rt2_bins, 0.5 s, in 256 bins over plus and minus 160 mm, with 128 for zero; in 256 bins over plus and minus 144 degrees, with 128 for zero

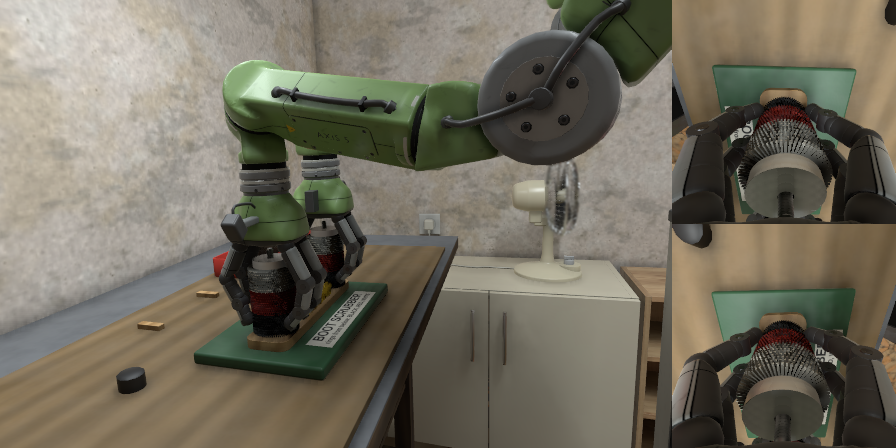R 418 -53 61, 1 0 -100, -100 0 -1, 43, tips 19 -29 146, 18 29 146, -18 29 146, -18 -29 146. L 418 126 61, 1 0 -100, 100 0 1, 42, tips 19 29 146, 18 -29 146, -18 -29 146, -18 29 146. Base. Camera 151 604 267, 34 -92 -18, -94 -34 -6

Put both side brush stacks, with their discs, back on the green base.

0 129 128 133 128 128 128 130 127 119 128 128 137 128 128 137 128 128 119 128 128 129 133 128 128 128 130 128 137 128 128 119 128 128 119 128 128 137 128 128 128 128
